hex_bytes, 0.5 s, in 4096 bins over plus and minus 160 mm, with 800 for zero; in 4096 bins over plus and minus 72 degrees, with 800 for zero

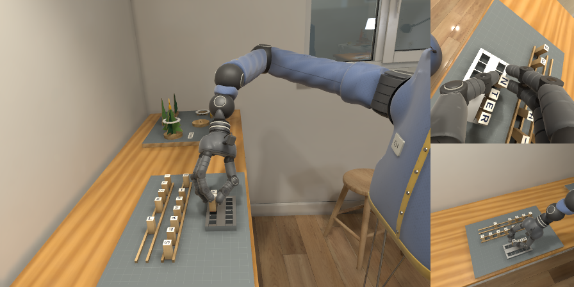R -32 449 749, -13 77 -62, -89 -37 -27, 10, tips 0 -17 176, 15 15 177, -15 17 178. Base. Camera 543, -2 37 93, 100 6 0

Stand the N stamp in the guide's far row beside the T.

7807B88828178097E6FFF800800800800800800800800800800800800
